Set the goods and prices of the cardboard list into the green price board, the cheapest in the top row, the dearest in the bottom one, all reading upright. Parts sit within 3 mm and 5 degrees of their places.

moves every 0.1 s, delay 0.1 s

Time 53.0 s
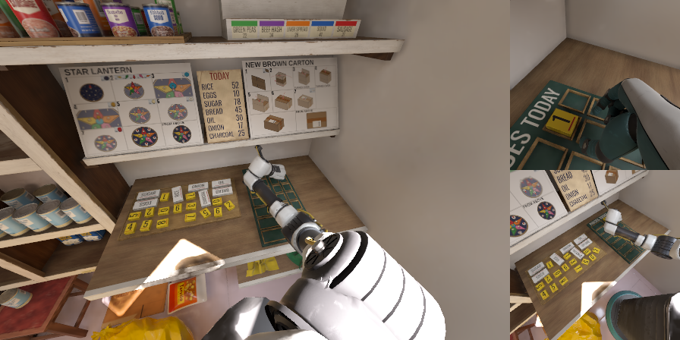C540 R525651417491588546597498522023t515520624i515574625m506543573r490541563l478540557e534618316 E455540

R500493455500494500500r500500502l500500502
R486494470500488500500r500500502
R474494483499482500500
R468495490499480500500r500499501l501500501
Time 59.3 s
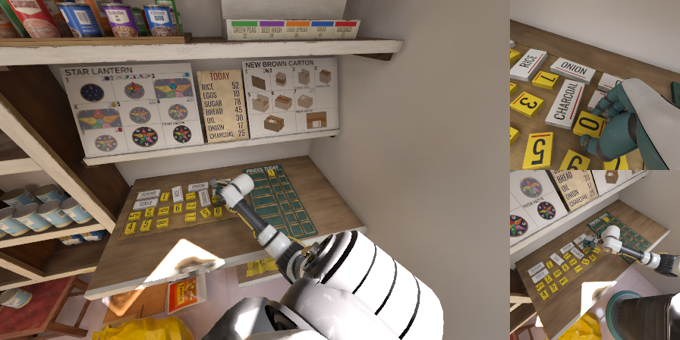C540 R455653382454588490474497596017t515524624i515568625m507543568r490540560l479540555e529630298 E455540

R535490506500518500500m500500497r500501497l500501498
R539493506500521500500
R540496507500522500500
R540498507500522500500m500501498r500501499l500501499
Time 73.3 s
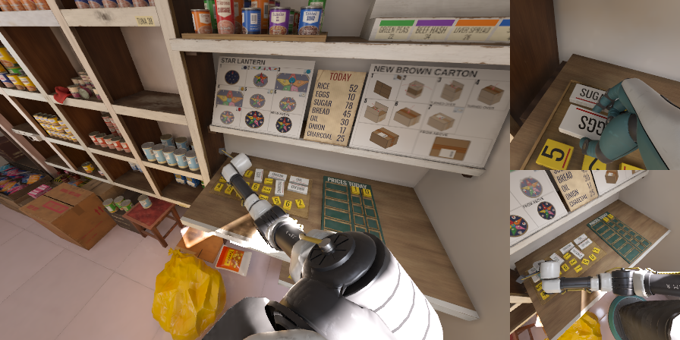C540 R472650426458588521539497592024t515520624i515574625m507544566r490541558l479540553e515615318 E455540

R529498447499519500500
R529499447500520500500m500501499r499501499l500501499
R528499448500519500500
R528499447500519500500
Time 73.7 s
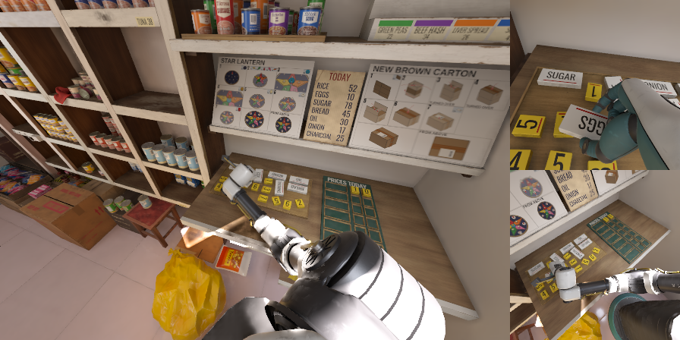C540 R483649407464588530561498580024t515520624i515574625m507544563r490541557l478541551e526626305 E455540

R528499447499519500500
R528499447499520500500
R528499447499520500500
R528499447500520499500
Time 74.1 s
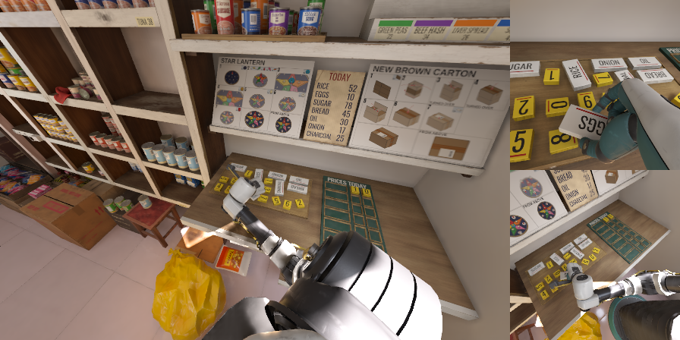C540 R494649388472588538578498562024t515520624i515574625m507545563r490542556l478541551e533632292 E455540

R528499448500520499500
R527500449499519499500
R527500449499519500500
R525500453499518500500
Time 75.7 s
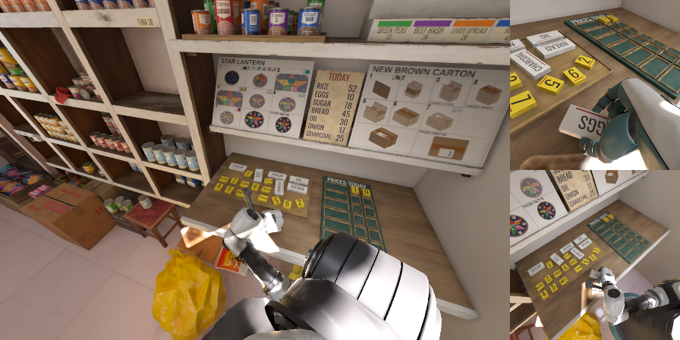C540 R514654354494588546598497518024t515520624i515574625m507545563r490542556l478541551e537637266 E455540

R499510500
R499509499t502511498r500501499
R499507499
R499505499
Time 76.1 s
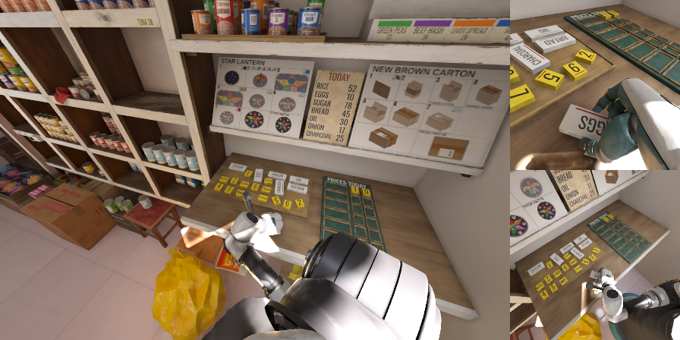C540 R514659354494588547598497518024t515520624i515574625m507545563r490542556l478541551e538637264 E455540

hold
hold
R499499500
hold
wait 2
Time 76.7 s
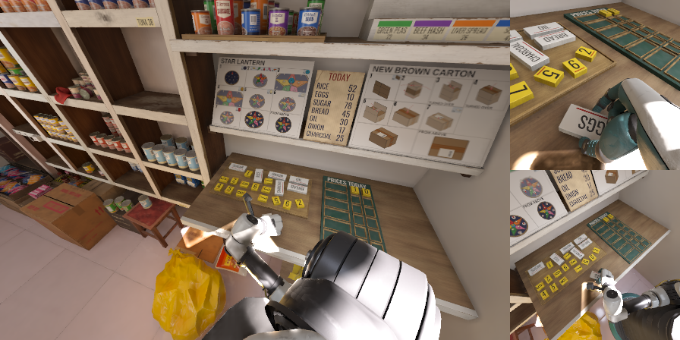C540 R514661354494588547598497518024t516520624i515574625m507545563r490543556l478541551e538637264 E455540

hold
R498500501
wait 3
Rt500506499i501493499
Rt500501500i500499500
Rt500498500i500502500
Rt500496500i500503500
Rt500497500
hold
Rt499498500
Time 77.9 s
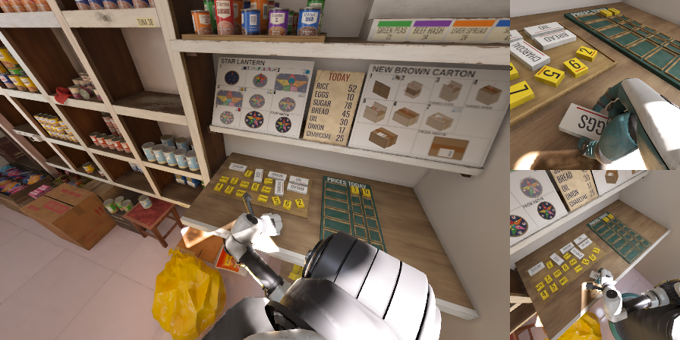C540 R514661354494588547598498518028t517518624i515578625m507545563r490543556l478541551e538637264 E455540

Rt499497500
R499498500
R499493500t499497500
R499488500
R499483500m500499504r500499502l500499502
R498482501500498500500i500501500m500499507r500498506l501498505
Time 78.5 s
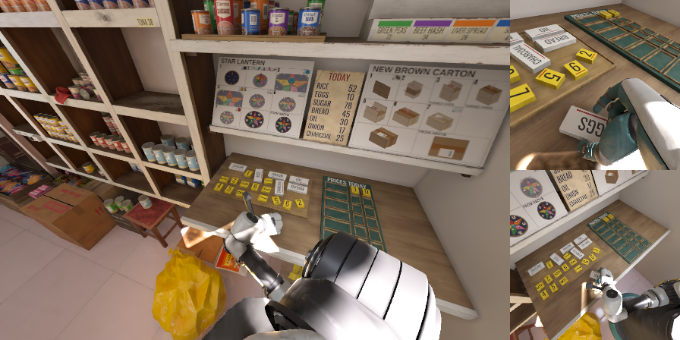C540 R514659354494588547598498518031t516515624i515578625m507544563r490543556l478541551e538637265 E455540

R496483503499492500500t499500500m500499507r500500505l500499504
R495485506498486499500m500500506r500499503
R494485508498481499500m500500504r500500502l500500502
R493486510498479499500r500500502
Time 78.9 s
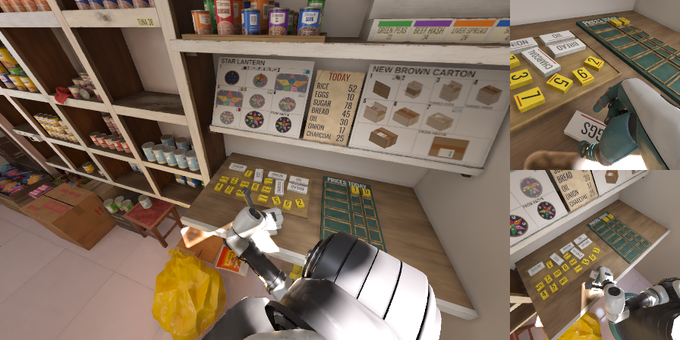C540 R513653356489589544595498530031t515515624i515578625m507543572r490541561l478540555e539636266 E455540

R493491510498478499500m499500502r500500502
R493495510498479498500r500500502l501500502
R492498509498479499500r500500502
R492498509498478499500r500500502
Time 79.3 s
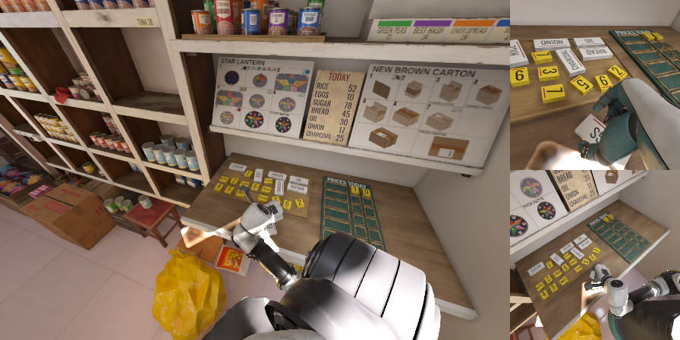C540 R510650359479591537583497555031t515515624i515578625m506543574r490541564l478540558e547635270 E455540

R492499509498478499500l500500501
R492498510499478498500r500499501
R492498510499479498500l500499501
R492499510499478498500
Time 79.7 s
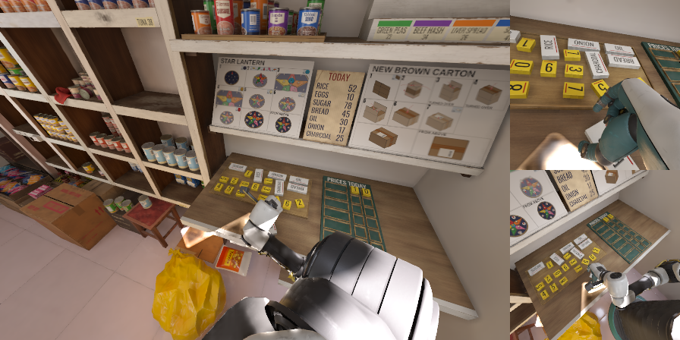C540 R507650363471592527564497577031t515515624i515578625m506543574r490541566l478540559e558630275 E455540

R492499509499478498500
R492499509499478498500
R492498509499479498500
R492498509499479498500
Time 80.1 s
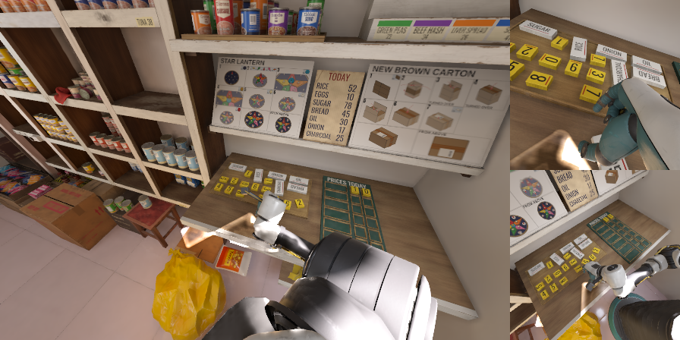C540 R504650366467593517539497592031t515515624i515578625m506543574r490540566l478539560e571622283 E455540

R492498509499479498500
R492499509500478498500
R492499509500478498500
R492499508500478498500
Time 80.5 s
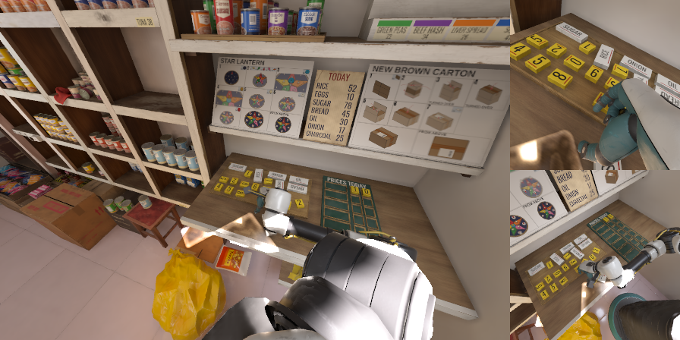C540 R502650369467594507512497599031t515515624i515578625m506543574r490540566l478539560e581609294 E455540

R492498508500479498500
R493498508500479498500
R493499508500478499500
R493499507500478499500
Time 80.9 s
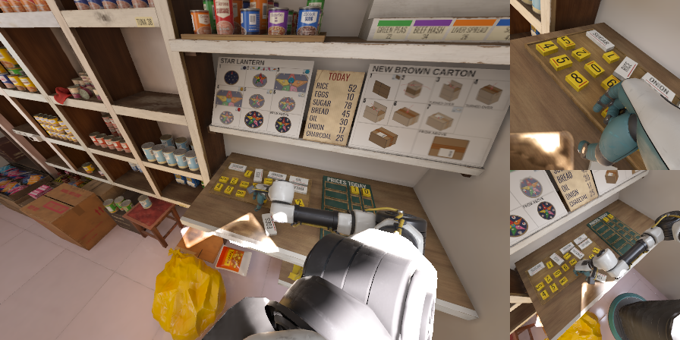C540 R499650372469595497483498599031t515515624i515578625m506543574r490540566l478539560e586596304 E455540

R493499507501478499500
R493498506501479498500
R493498506501478499500
R493498505501478499500
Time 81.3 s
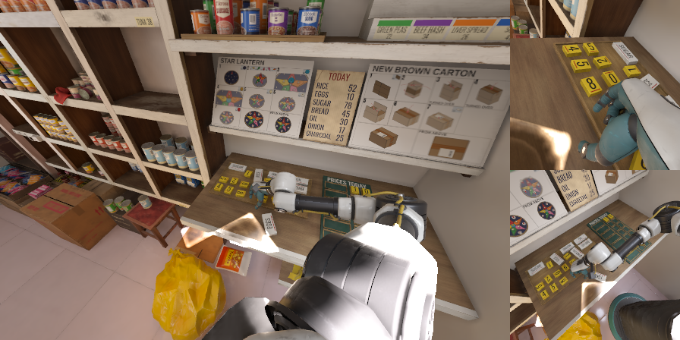C540 R497650374473596489456498590031t515515624i515578625m506543574r490540566l478539560e586588310 E455540

R495499505501478499500
R496499504501478499500
R496499503501478499500
R496499502500478499500
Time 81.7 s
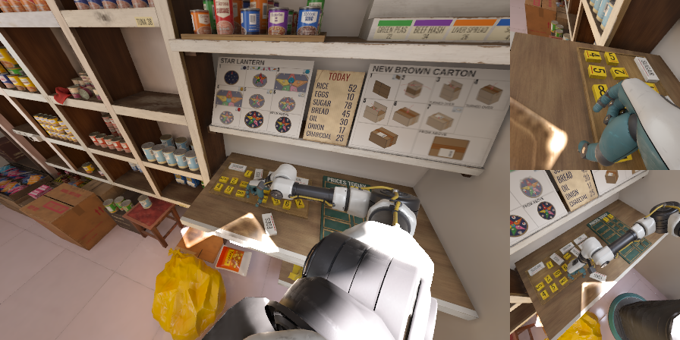C540 R496650376478596483432497573031t515515624i515578625m506543574r490540566l478539560e583587314 E455540

R497499500500478499500
R498498499500478500500
R499498498500478500500
R500498497500478501500
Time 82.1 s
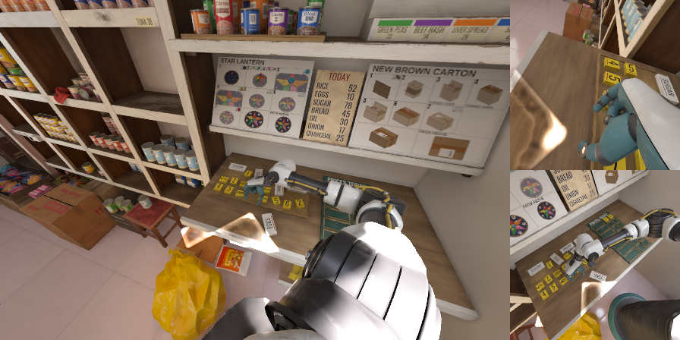C540 R496650376484596477414498551031t515515624i515578625m506543574r490540566l478539560e578591316 E455540

R502499495499478501500
R504499492498478500500
R507499489497478500500
R510498486497478500500
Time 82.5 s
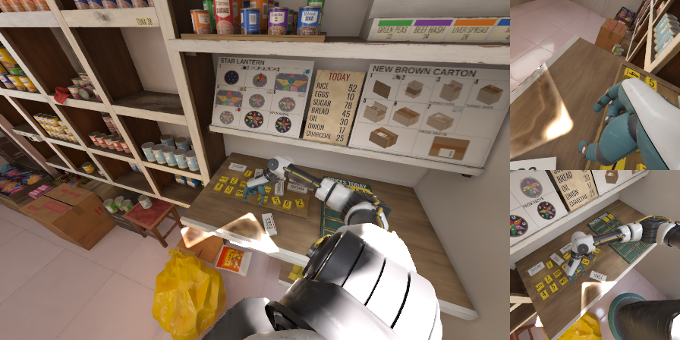C540 R497650374491595472403498524031t515515624i515578625m506543574r490540566l478539560e572596319 E455540

R514498481495479501500
R519499474493479500500
R526499467491481499500
R529499463490483499500
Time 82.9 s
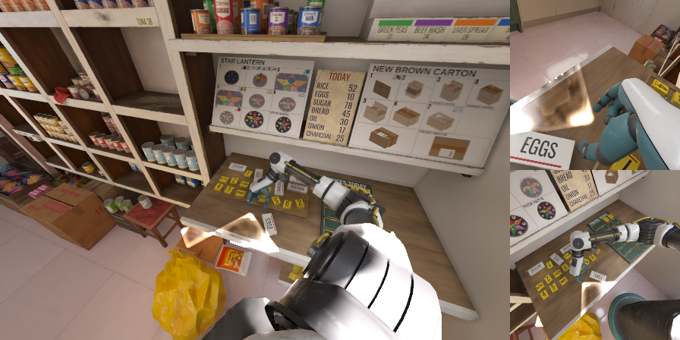C540 R503650366499593464400497497031t515515624i515578625m506543574r490540566l478539560e570596320 E455540

R528499465491487499500
R521499472493491499500
R511499484
R503498494498498499500
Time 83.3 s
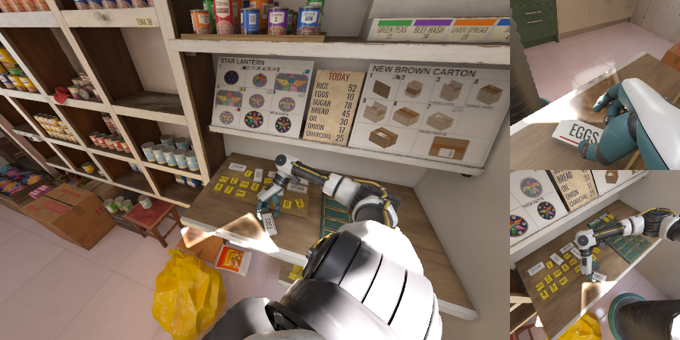C540 R513650354506589455402497481031t515515624i515578625m506543574r490540566l478539560e576590320 E455540

hold
hold
R499509499500502499500
R500518499500503499500
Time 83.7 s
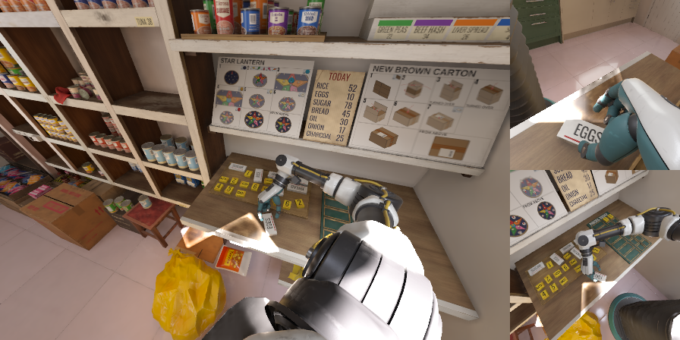C540 R514650353507588454402498480031t515515624i515578625m506543574r490540566l478539560e576590319 E455540

R500520499500503500500
R500514499
R499510499
R499509499
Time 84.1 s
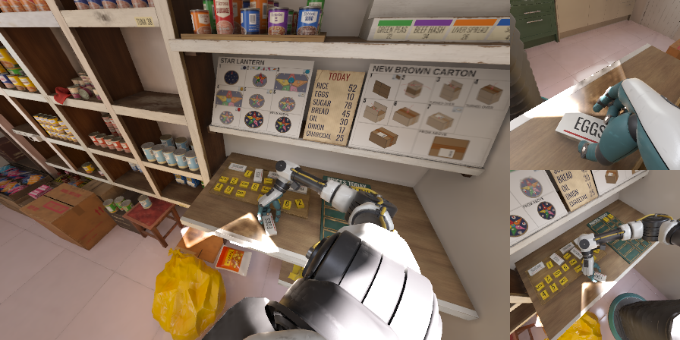C540 R514657353506588453401498483031t515515624i515578625m506543574r490540566l478539560e575595318 E455540

R499507500
R499506499
hold
hold
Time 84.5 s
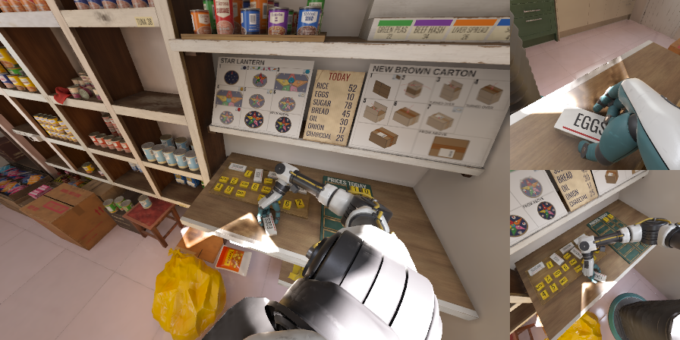C540 R514661353506588453401498483031t515515624i515578625m506543574r490540566l478539560e573598317 E455540

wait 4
R500498499
hold
hold
hold
Rt500505500i500495500
hold
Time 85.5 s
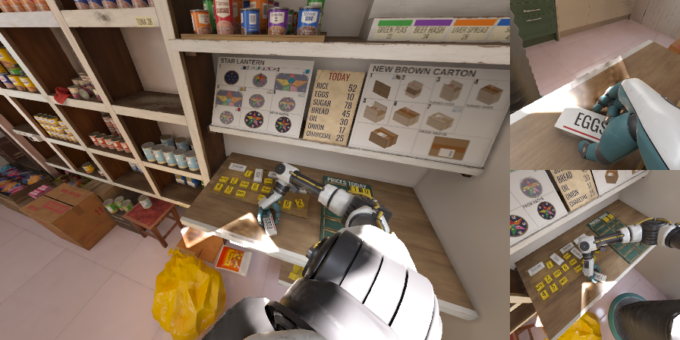C540 R514661353506588453401498483031t515515624i515578625m506543574r490540566l478539560e573598316 E455540

Ri500495500
Rt500499500i500500501
Rt500503500i500496500m500500499
Rt500508499i501491498m501500497r500500497l501501498
Rt501513498i502487497
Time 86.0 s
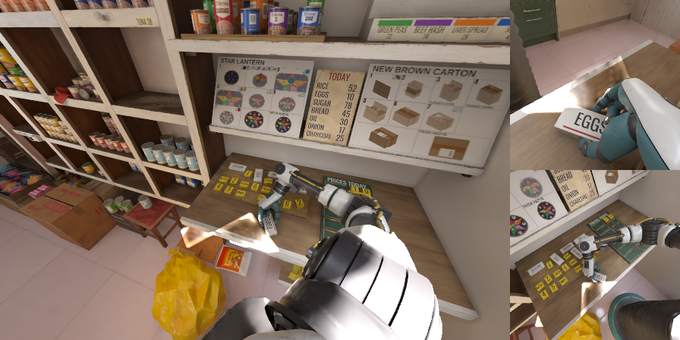C540 R514661353506588453401498483026t515518624i515575626m506543574r490540566l478539560e573598316 E455540

Ri501489498m500500497r500500497l501501497
R499496499m500500497r500500497
R499492498m500500497r500500497l500500498
R500487499m500500497r500500497l500500498
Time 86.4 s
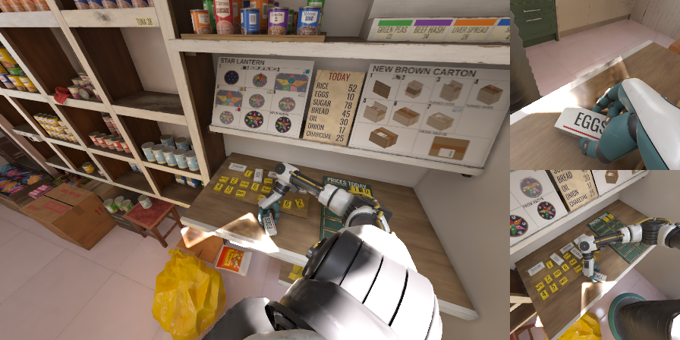C540 R514660353506588453401498483024t515519624i515573625m506543569r490540562l479540556e573598316 E455540

R500483499m500500497r500500497l500500498
R500480502500503500500
R502478508500507500500m500500497r500501498l500501498
R504480514500512500500
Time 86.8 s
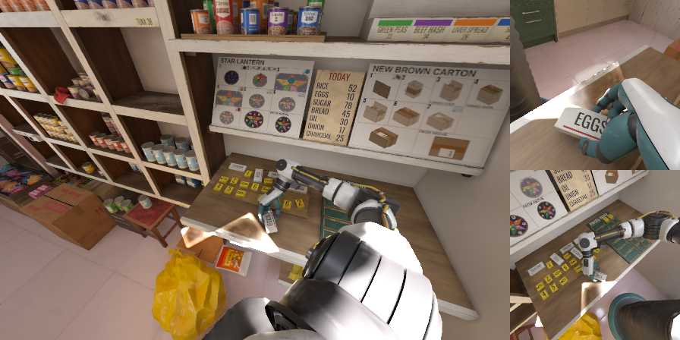C540 R514654354505588453401498485024t515519624i515574625m506543566r490540559l479540554e576593318 E455540

R506486519500516500500
R506492521500519500500m500501498r500501498l500501498
R506496521500519500500
R506498519500518500500
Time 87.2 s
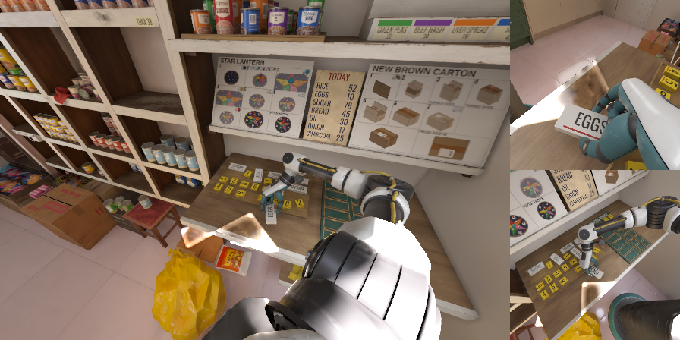C540 R516650361495588453400498506024t515519624i515574625m506544563r490541557l478541552e580582320 E455540

R505499516500515500500m500501500r499502499
R503499511500510499500
R501498505500505500500
hold
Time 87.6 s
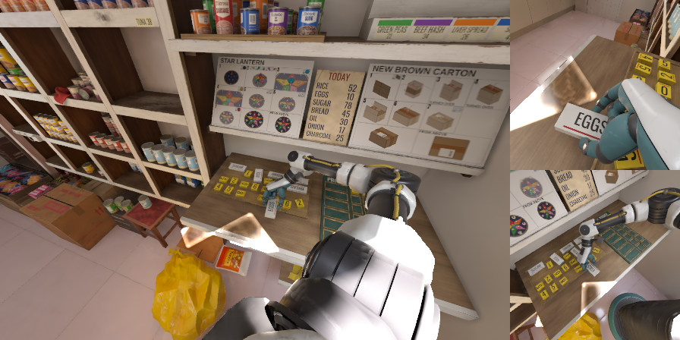C540 R517650367488588455403498523025t515519624i515574625m506545563r490543555l478542551e581576321 E455540

hold
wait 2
B500500499
B502498492
B505494477
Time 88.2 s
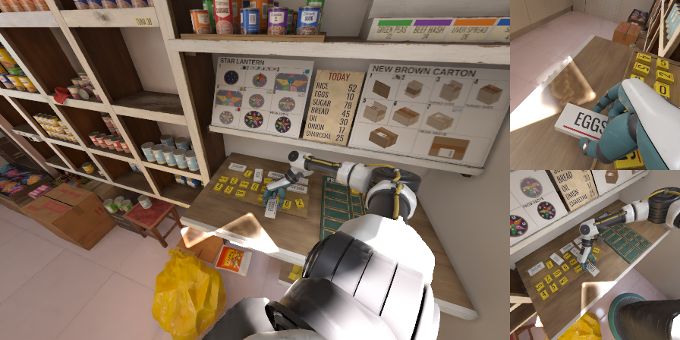C540 R517650367487588455403498524025t515519624i515574625m506545563r490543555l478542551e581576321 E455540

B509490459
B512486445
B515483435
B516481429
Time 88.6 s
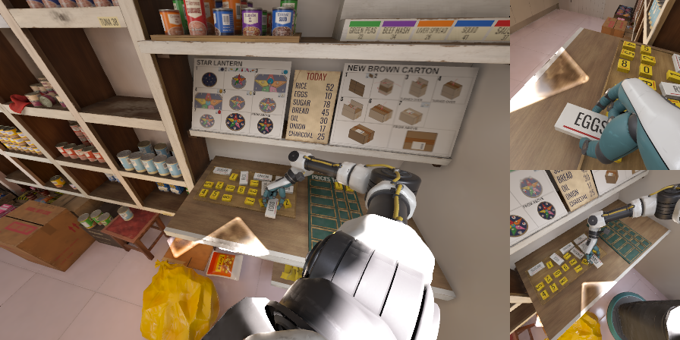C540 R518650368487588455403498524025t515519624i515574625m506545563r490543555l478542551e580576323 E455540

B516481426
B515482430
B513484437
B511487449
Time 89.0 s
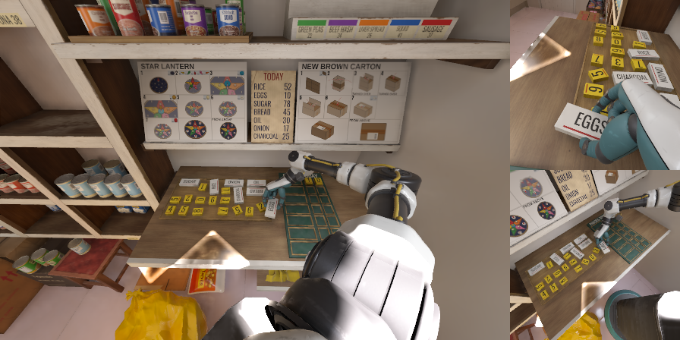C540 R517650367487588454403498524025t515519624i515574625m506545563r490543555l478542551e579576322 E455540

B508492465
B504496482
hold
hold
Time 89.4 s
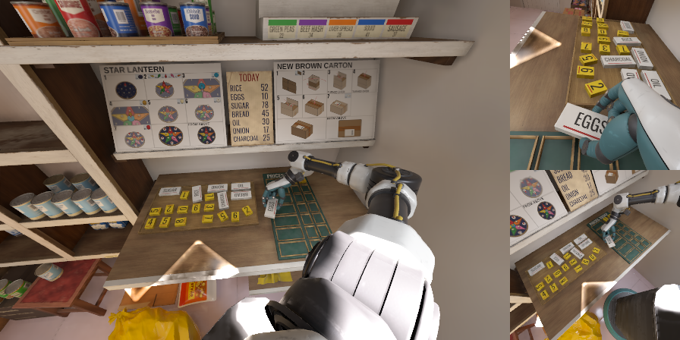C540 R517650367487588454403498524025t515519624i515574625m506545563r490543555l478542551e581576321 E455540

hold
hold
hold
hold
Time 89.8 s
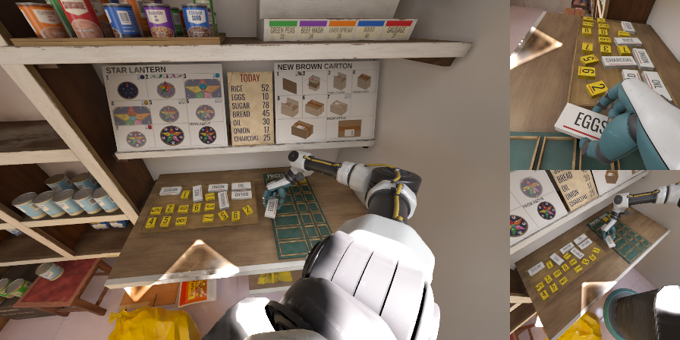C540 R517650367487588455403498524025t515519624i515574625m506545563r490543555l478542551e582576322 E455540

hold
hold
R496498503500504500500
R492498509500509500500
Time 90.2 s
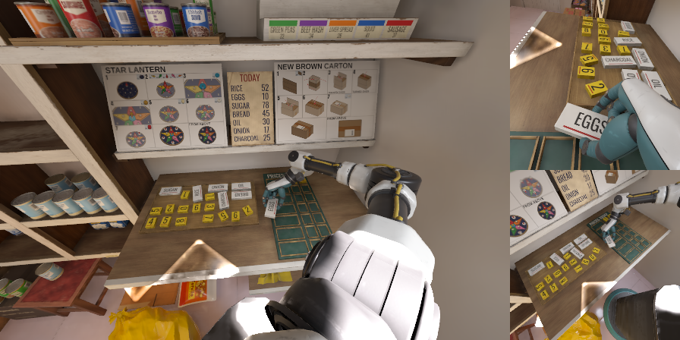C540 R517650367487588455403498524025t515519624i515574625m506545563r490543555l478542551e582576321 E455540

R487498515500514500500
R484498519500518500500
R484498522501520500500
R486498522501521500500
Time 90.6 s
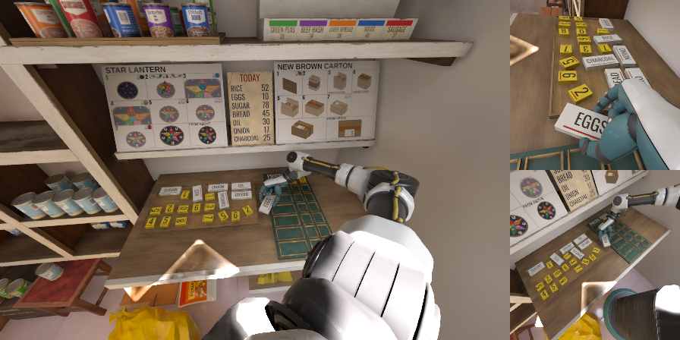C540 R512650374478588458409498542025t515519624i515574625m506545563r490543555l478542551e581578321 E455540

R489498522501520500500
R492499522500520500500
R496498523500521500500
R500499523500521499500
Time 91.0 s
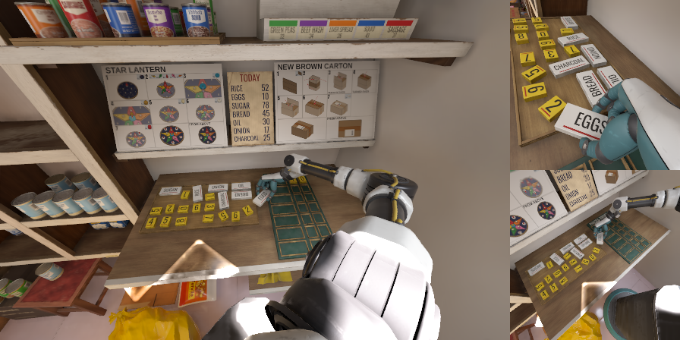C540 R508650383468588465424498565025t515519624i515574625m506545563r490543555l478542551e581580320 E455540

R505498523501521499500
R509498522501521500500
R514498523501521500500
R518499523500521500500
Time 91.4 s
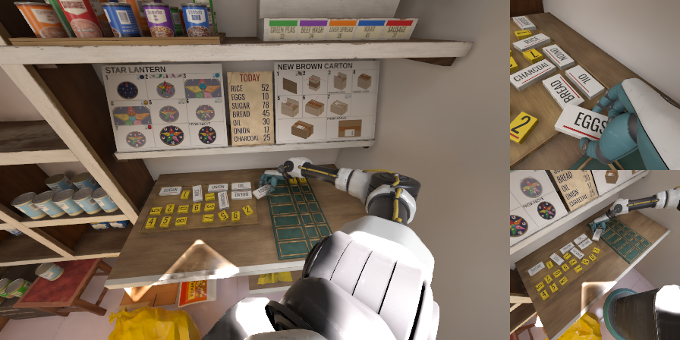C540 R511649393460588476445498583025t515519624i515574625m506545563r490543555l478542551e582579320 E455540

R521498523500521500500
R525498523500521499500
R527498523500520499500
R528498522500520500500
